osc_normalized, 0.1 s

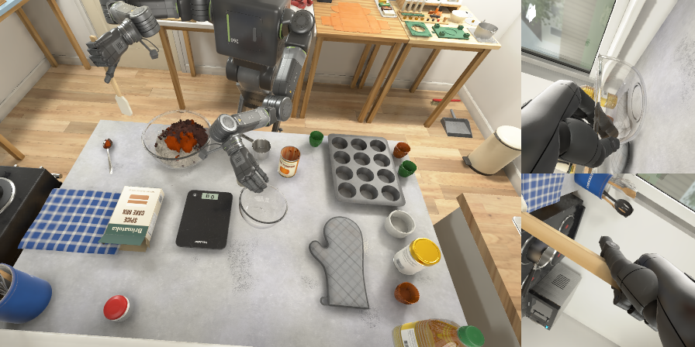R 530 -349 373, 39 -89 -24, 90 42 -10, 0, tips 65 98 76, 23 44 58, 5 45 53, -13 42 47, -28 38 45. L 650 283 153, 2 63 -78, -82 -43 -37, 0, tips 13 -36 124, 17 -49 124, 5 -49 125, -12 -51 120, -27 -48 109. Base. Camera 1067 416 865, -55 -17 -82, -35 94 4

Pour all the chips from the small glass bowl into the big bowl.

[0.000, 0.000, 0.000, 0.000, 0.000, 0.000, 1.00, 0.000, 0.000, 0.000, 0.000, 0.000, 0.000, 0.000, 0.000, 0.000, 0.000, 0.000, 0.000, 0.000, 0.000, 0.000, -0.001, 0.003, 0.000, -0.003, 0.001, 0.004, 1.00, 0.000, 0.000, 0.000, 0.000, 0.000, 0.000, 0.000, 0.000, 0.000, 0.000, 0.000, 0.000, 0.000, 0.000, 0.000, 0.000, 0.000, 0.000]
